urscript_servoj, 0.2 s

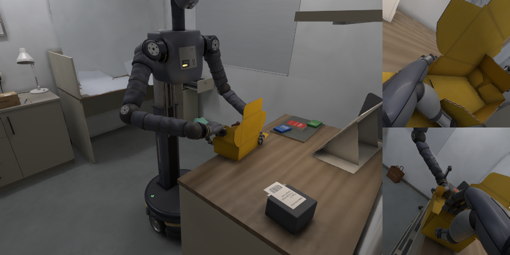R joints 22 40 -32 88 111 -75 -84, 439 -141 917, -5 49 -87, -10 86 49, 39, tips 15 18 125, 21 70 125, 4 73 124, -12 76 122, -27 78 109. L joints 2 25 -22 80 121 -40 -26, 471 83 856, -7 -97 -23, -99 8 -6, 96, tips 14 34 109, 21 -128 109, 4 -126 113, -12 -124 110, -27 -121 88. Torso joints 787. Base. Camera 1060 -905 1442, -65 63 -43, 70 71 -1
servoj([0.3924, 0.6950, -0.5552, 1.5323, 1.9300, -1.3087, -1.4709]) # right
rq_move(151) # right
set_thumb([0.015, 0.018, 0.125]) # right
set_index([0.021, 0.070, 0.125]) # right
set_middle([0.004, 0.073, 0.124]) # right
set_ring([-0.012, 0.076, 0.122]) # right
set_little([-0.027, 0.078, 0.109]) # right
servoj([0.0396, 0.4331, -0.3872, 1.3887, 2.1074, -0.7057, -0.4498]) # left
rq_move(0) # left
set_thumb([0.014, 0.034, 0.109]) # left
set_index([0.021, -0.128, 0.109]) # left
set_middle([0.004, -0.126, 0.113]) # left
set_ring([-0.012, -0.124, 0.110]) # left
set_little([-0.027, -0.121, 0.088]) # left
set_torso([0.787])
set_base([0.000, 0.000, 0.0000])

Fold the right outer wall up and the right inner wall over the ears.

servoj([0.5271, 0.6678, -0.7070, 1.6268, 1.6882, -1.2921, -1.2538]) # right
rq_move(142) # right
set_index([0.021, 0.076, 0.126]) # right
set_middle([0.003, 0.076, 0.125]) # right
servoj([0.0517, 0.4077, -0.3820, 1.3062, 2.1476, -0.7642, -0.4485]) # left
rq_move(1) # left
set_thumb([0.014, 0.033, 0.109]) # left
set_index([0.021, -0.126, 0.111]) # left
set_middle([0.004, -0.125, 0.113]) # left
set_ring([-0.012, -0.123, 0.111]) # left
set_little([-0.020, -0.124, 0.082]) # left
set_torso([0.785])
set_base([0.000, 0.000, 0.0006])
